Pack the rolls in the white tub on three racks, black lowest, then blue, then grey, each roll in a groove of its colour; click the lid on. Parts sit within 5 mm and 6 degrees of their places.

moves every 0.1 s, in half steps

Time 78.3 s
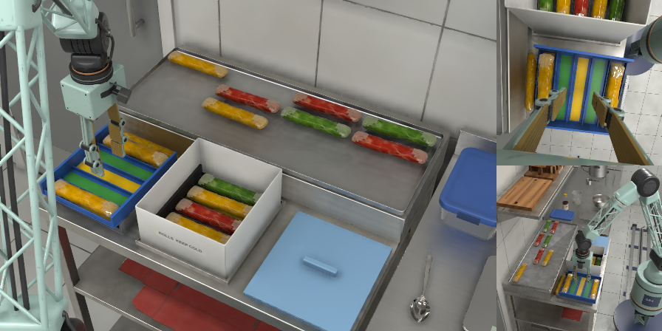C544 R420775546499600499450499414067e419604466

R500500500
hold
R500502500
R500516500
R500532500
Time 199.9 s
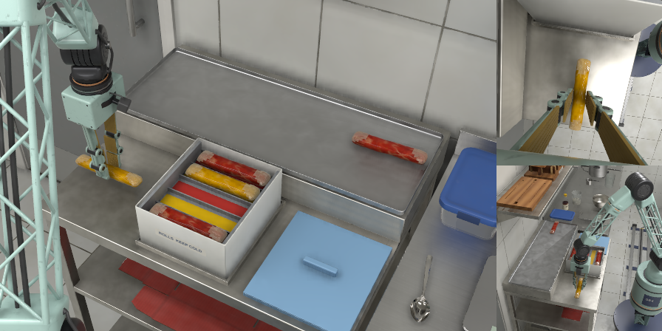C544 R419784549500600500453500412034e418608474

R500474500
R500460500
R499452502
R500442500
R500438500
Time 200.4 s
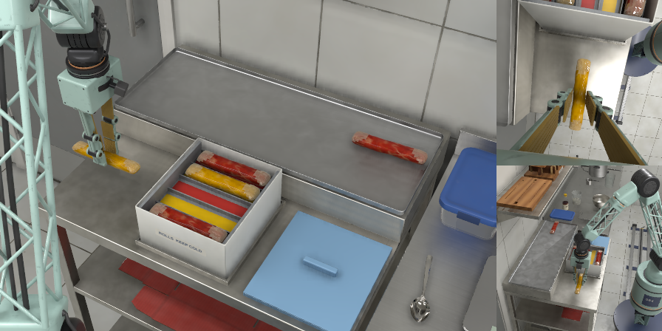C544 R419771549500600500453500412034e418604466

R503444499
R508456494
R525464481
R545468467
R564478454
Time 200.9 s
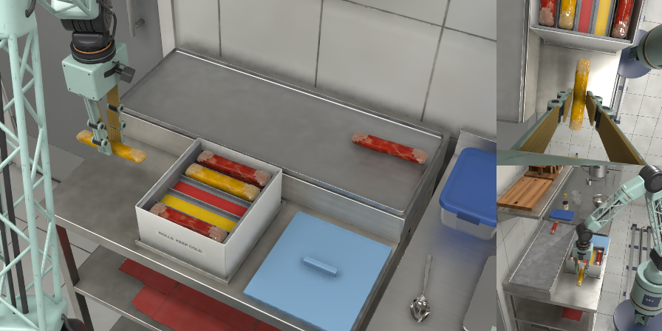C544 R426760544500600500453500412034e420600455

R576492445
R581500441
R581502441
R581500441
R584498440
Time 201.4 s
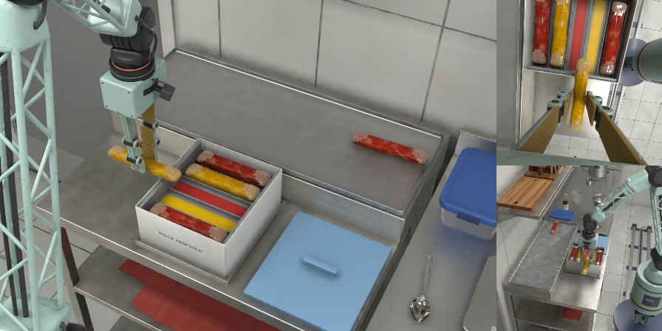C544 R447760528498600501453500412034e428596444

R582500439
R581500441
R581500441497502495500
R578500444
R568500449
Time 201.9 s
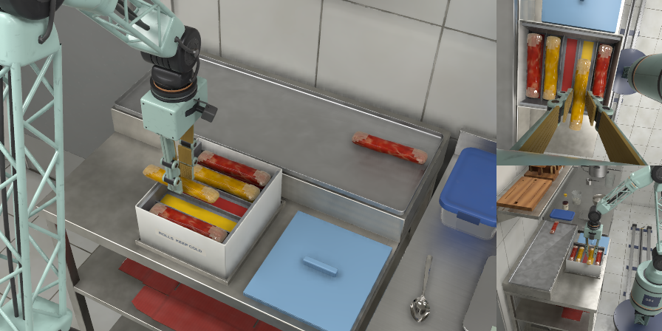C544 R469760513498600501452501412034e434594435

R557500458
R541500472
R527500482
R513500492
hold
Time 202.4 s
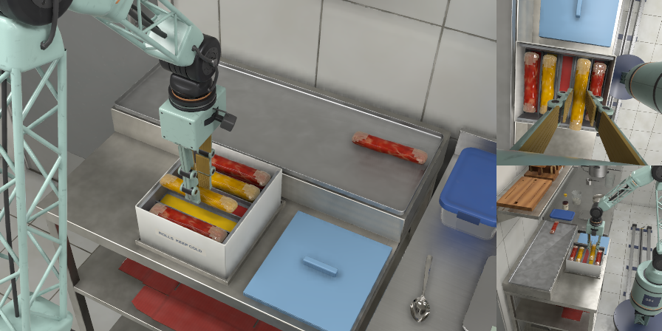C544 R477760507500600501452500412034e436594432

hold
hold
hold
R500514500
R501530498
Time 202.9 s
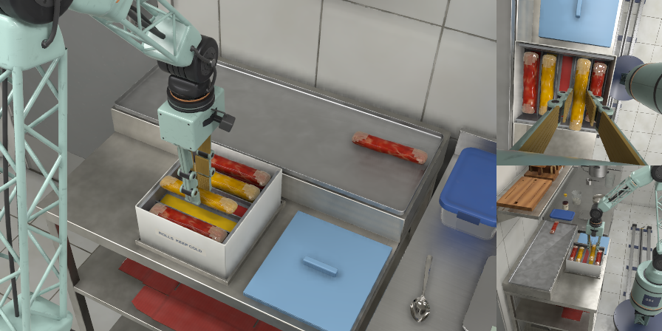C544 R477762507500600500452500412034e436594433

R500540500
R500536500
R500530500
R500524500500500500506
R499512497
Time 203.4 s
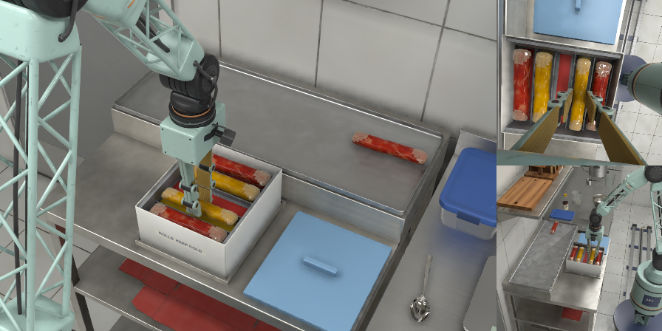C544 R477770507500600500452500412034e440596440

R500504500
hold
hold
hold
R500476500
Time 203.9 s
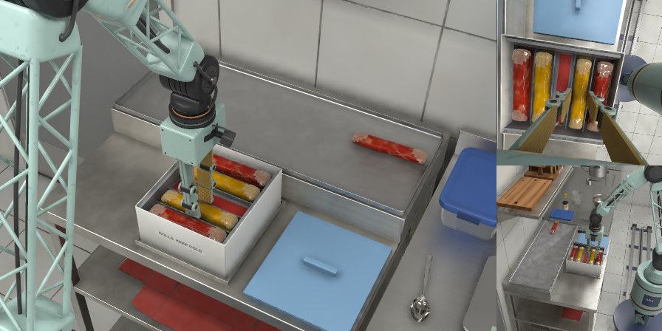C544 R477771507500600500452500412040e440596440

R506456502500500500514
R533456513
R567474531
R588490540
R593496542
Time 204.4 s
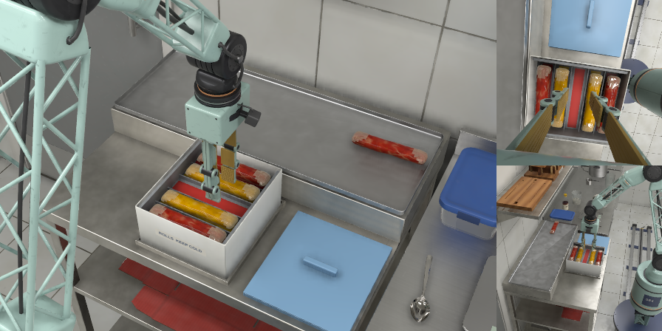C544 R491762513499600500452500412054e444597439

R597502545
R597502544501500498500
R597502544
R597502544
R598502546
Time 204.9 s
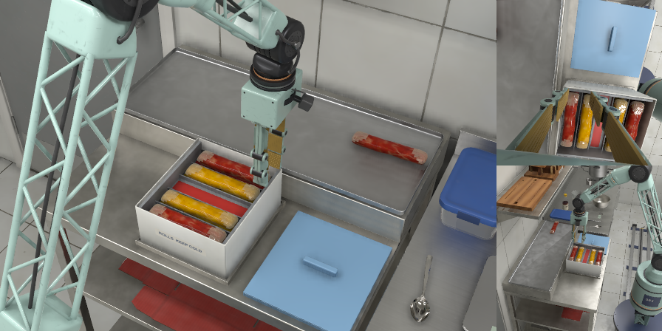C544 R517762525498600499452498412054e459604452

R599502544
R597502544
R597502544
R597502544
R597504544
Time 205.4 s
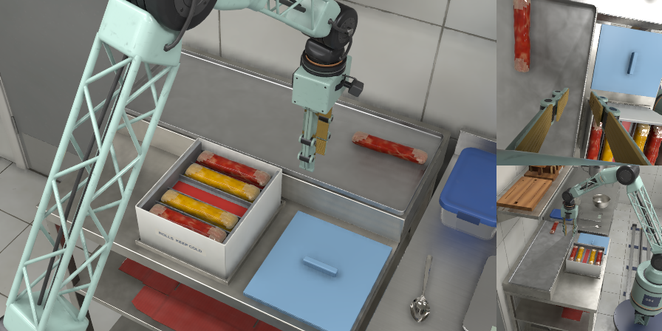C544 R543762537498600499452498412054e475614462

R597506545
R597508544
R597508544
R597508545503498497500
R597508545
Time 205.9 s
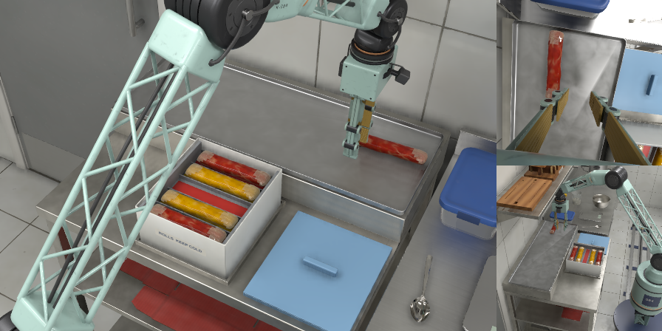C544 R569764549498600499453498412054e492629473

R593508542
R582506538502500494500
R569506532
R551504524
R535506514
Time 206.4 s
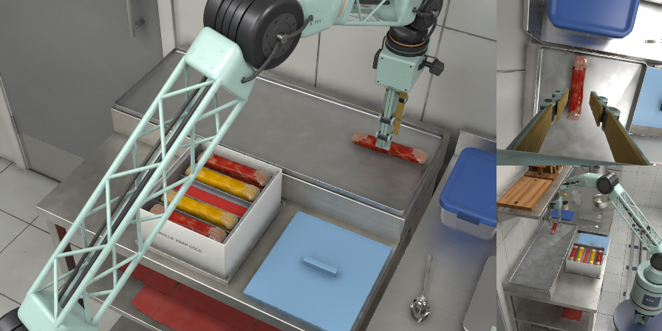C544 R587765557499600499453498412054e506643481

R516502508
hold
hold
hold
R500520500
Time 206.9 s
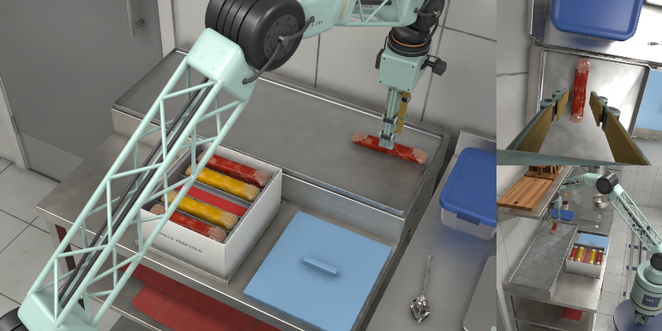C544 R588765558500600500453500412054e506644481

R501536498
R503538499500498500500
R503524499500498500494
R500514500
R500508500500500500479
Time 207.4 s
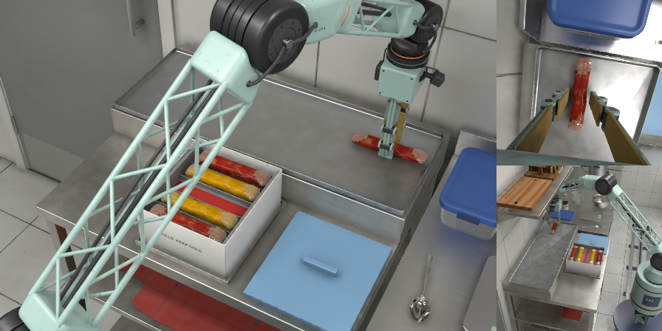C544 R589772557500600500454499411053e508646482

R498502499
R500502500
hold
hold
hold
R500494500
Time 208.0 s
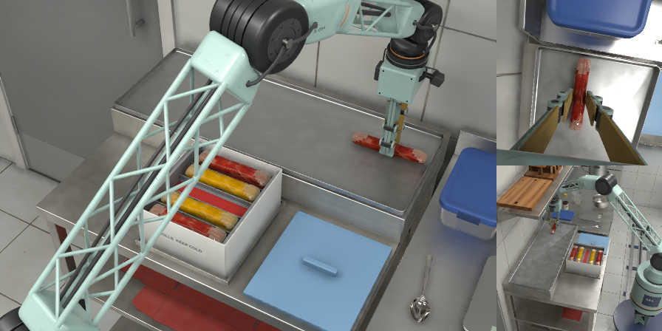C544 R589773557500600500454500411034e508646482

R500484500
R500470500
R500464500
R500466500
R500472500
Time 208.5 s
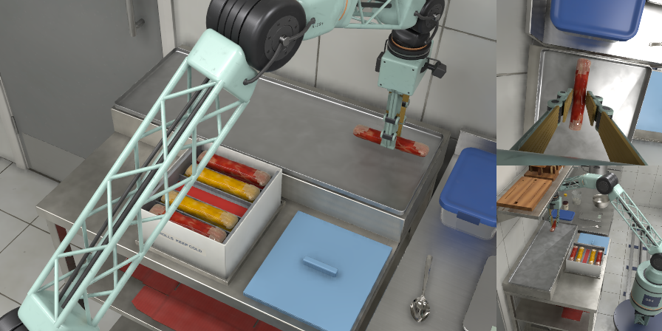C544 R589766557500600500454500411034e507644481

R500484500
hold
hold
hold
R485494495
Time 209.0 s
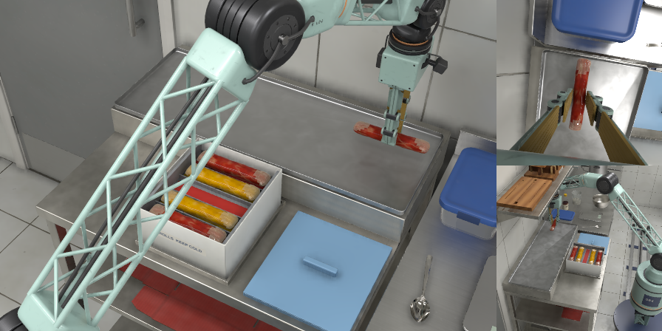C544 R589764557500600500454500411034e506644481

R468488489
R446486479
R431492474
R416492467500502500500
R408492465
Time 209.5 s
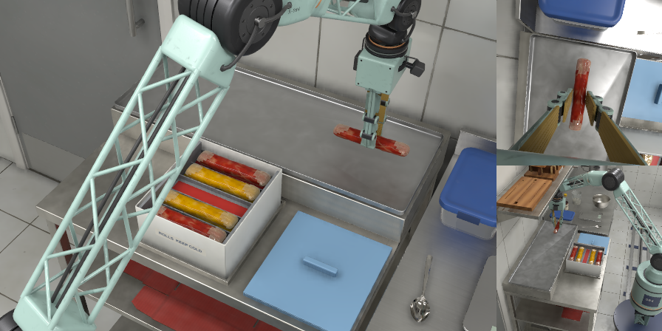C544 R573762552501600500453501412034e495631475

R403492463
R402492465
R403492463
R403492463
R404494465
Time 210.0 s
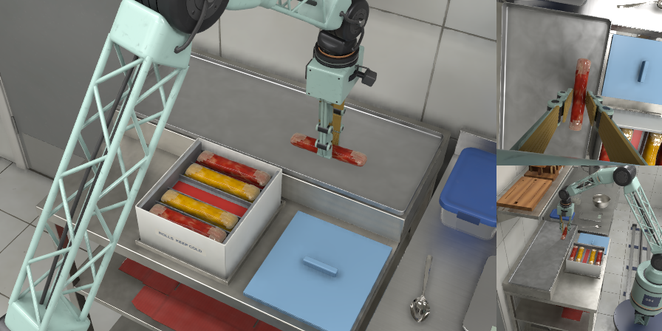C544 R547761542502600501453502412034e477616465

R404494465
R404498465
R403498463
R403498463499502504500
R403498463
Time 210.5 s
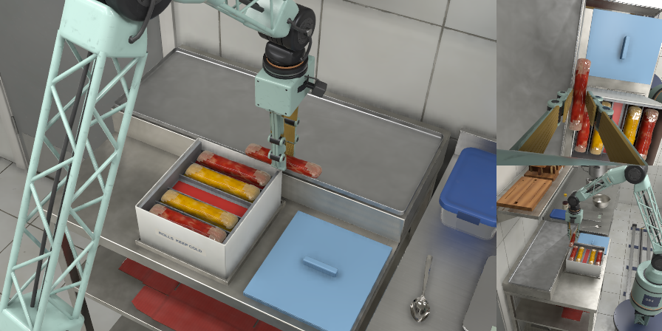C544 R520760532502600501453502412034e461606455

R404498465
R404498465
R405498463
R407498464
R419498470
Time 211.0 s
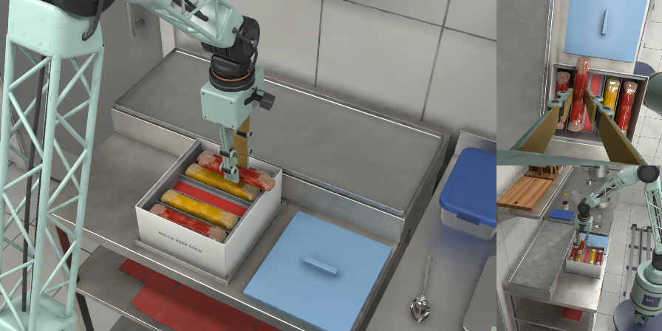C544 R495760522502600501452502412034e446599444

R434498477
R453500484
R468498489
R485498495
hold
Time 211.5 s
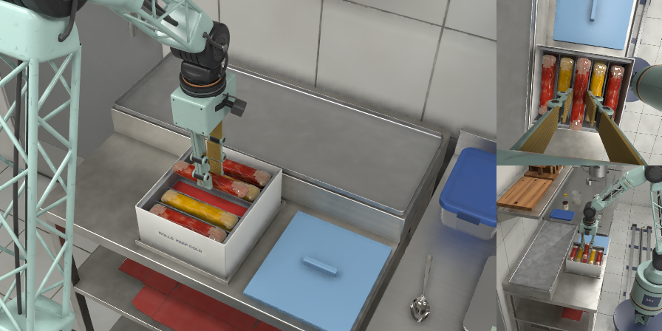C544 R483760517501600501452501412034e440596440

hold
R501500503499502504500
hold
R500500500
R498500499
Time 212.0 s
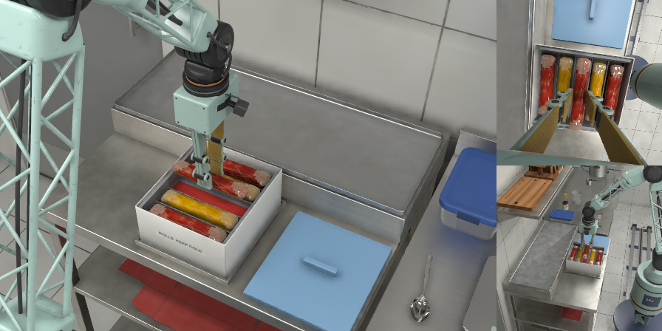C544 R483760517499600500452500413034e441597441

R500514500
R500530500
R500538500
R498536499
R500530500501498498500
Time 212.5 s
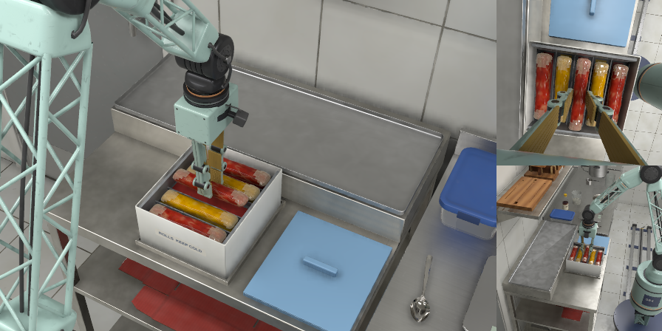C544 R483768517499600500452500413034e444598445

R500524500501498498506
R500512500
hold
hold
hold
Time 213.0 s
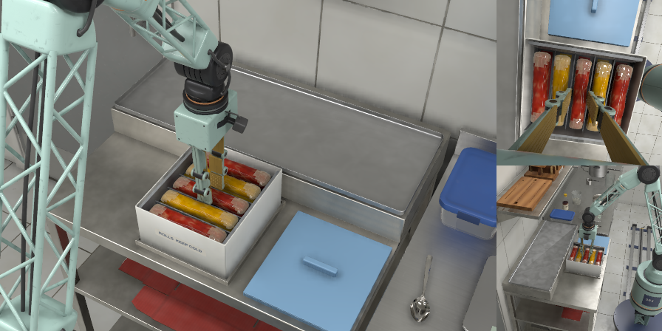C544 R483771517500600500452500412040e444599447

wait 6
R500498500
R500482500
R505464497500500500496
R527456482
R555462468
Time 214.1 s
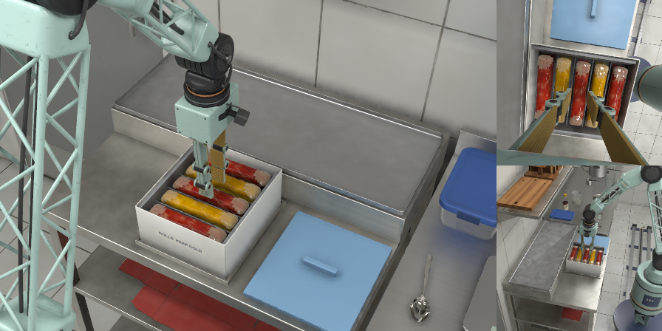C544 R485765516500600500452501412040e443597442

R577478454
R587494449
R592502447
R590502446
R590500446
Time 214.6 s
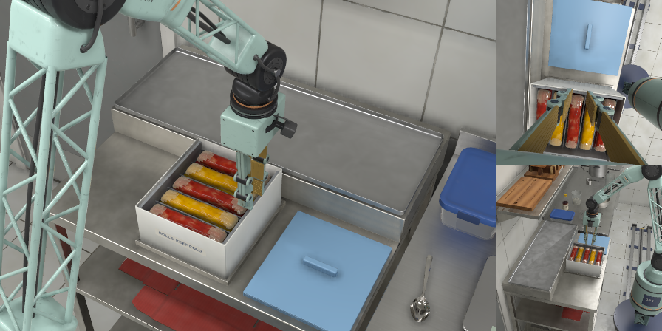C544 R505762504498600501452500412036e451597436

R592502447
R592502447
R590504446
R589506448
R585516449
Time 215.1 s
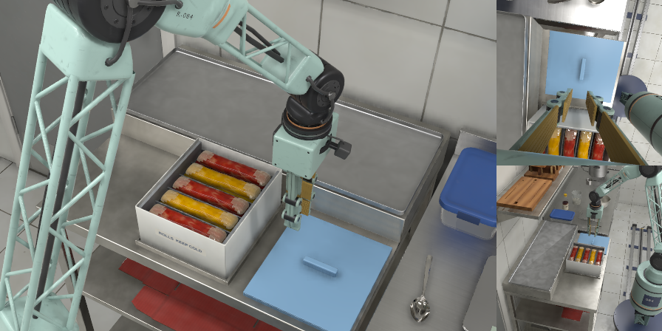C544 R532762489498600502452501412036e463600433

R568548462
R544578475
R523584487
R509572492
R503554499
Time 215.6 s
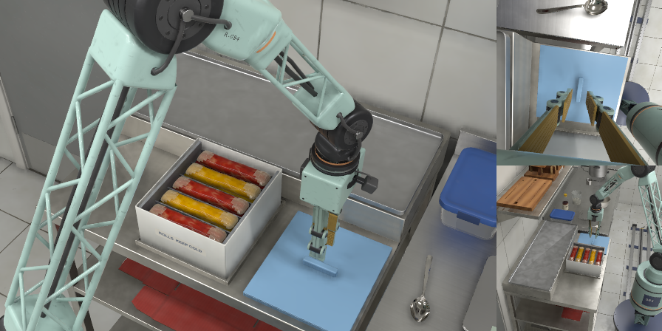C544 R543779482499600501452500412036e478606438

R500538500
R498516499
R500504500
hold
hold
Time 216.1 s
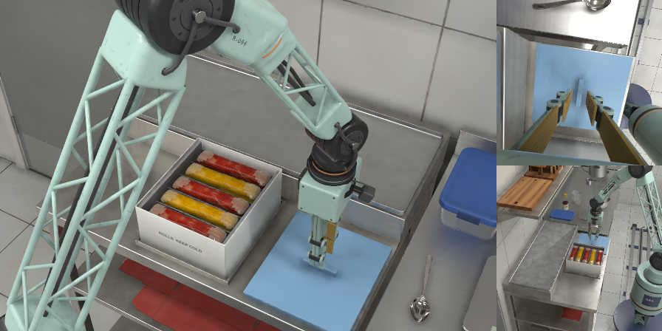C544 R543784482500600500452500412036e481608440

R500522500
R501542498
R502546501
R498530499500500500492
R500516500
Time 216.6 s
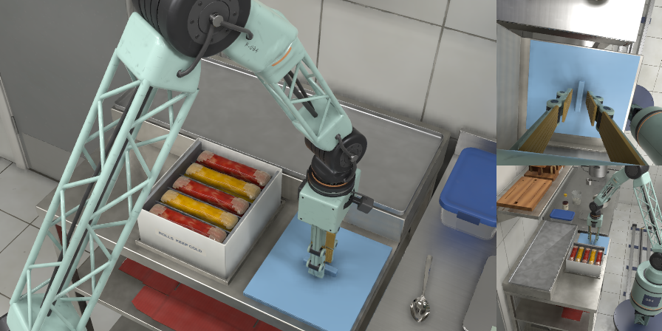C544 R543792482500600500452500412036e486612444

R500508500500500500464
R500502500
R500502500
hold
hold
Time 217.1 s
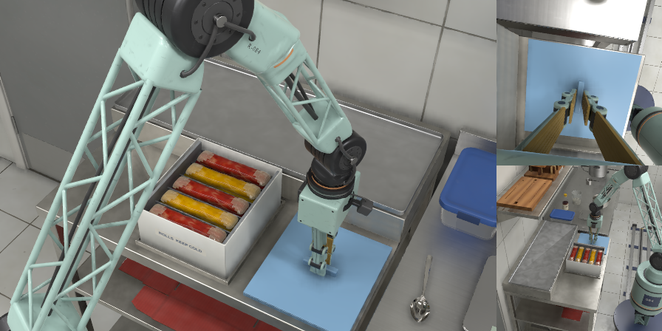C544 R543793482500600500452500412015e487612444

R500476500
R500448500
R498418499
R500406500
R500402500
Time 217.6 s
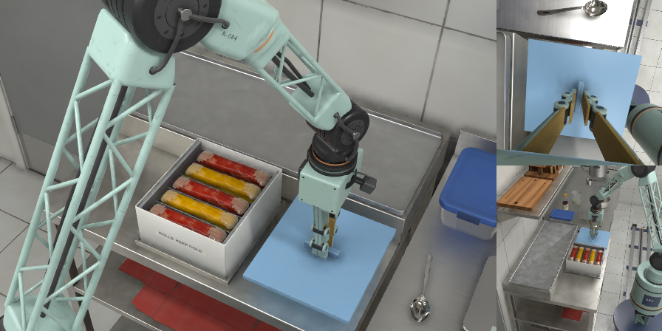C544 R543775482500600500452500412015e477606438

R499408502
R483422511
R463438523
R438466538
R421488547
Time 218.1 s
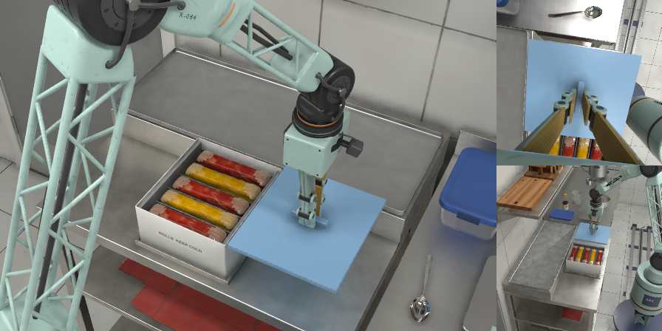C544 R533759488501600499452500412015e462599432

R413500551
R411502550
R413502551
R413504551
R413502551
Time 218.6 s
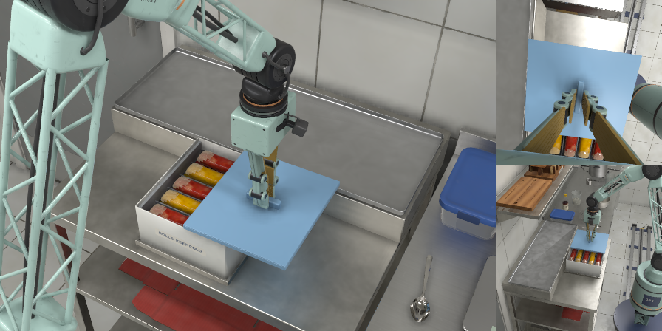C544 R510759502502600499452500412015e451597435

R412502553
R413502551
R416502549
R426502543
R440502534
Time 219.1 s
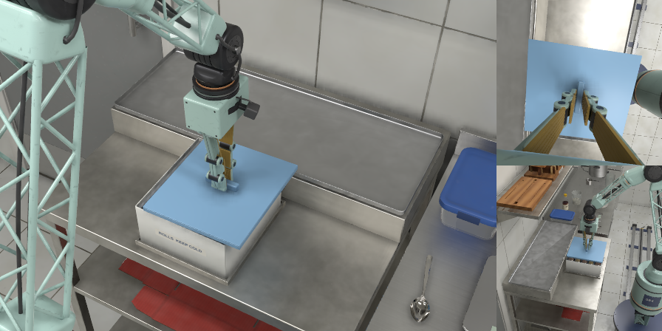C544 R489760513502600499452500412015e442596439

R457502526
R471502516
R487502508
hold
hold
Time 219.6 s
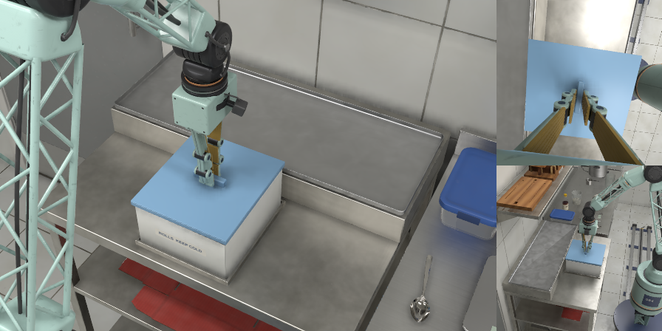C544 R483760517500600500452500412015e441597440

hold
R500502500
R500506500
R500508500
R500508500
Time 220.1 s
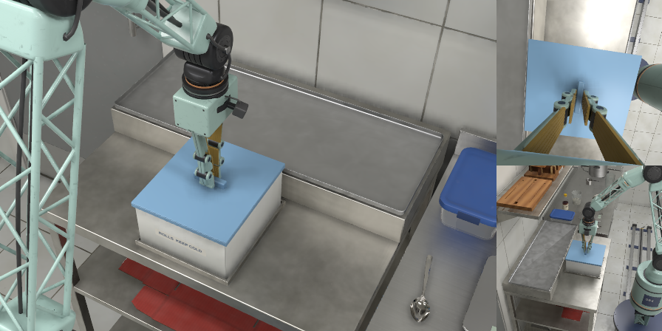C544 R483762517500600500452500412015e441597441

R500508500
R500510500
R500510500
R500508500
R500504500
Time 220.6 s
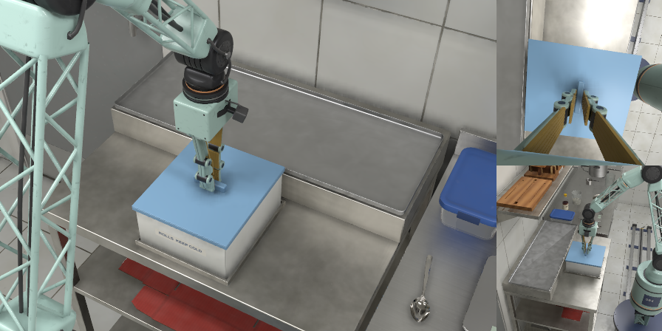C544 R483764517500600500452500412015e442597443

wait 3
R500506500
R500512500
R500516500
R500520500
R500524500
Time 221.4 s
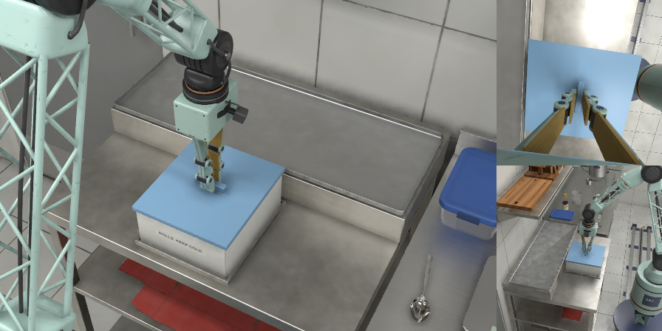C544 R483765517500600500452500412015e442598443

R500524500
hold
R500526500
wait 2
R500516500
R500508500500500500521
R500506500
R500504500
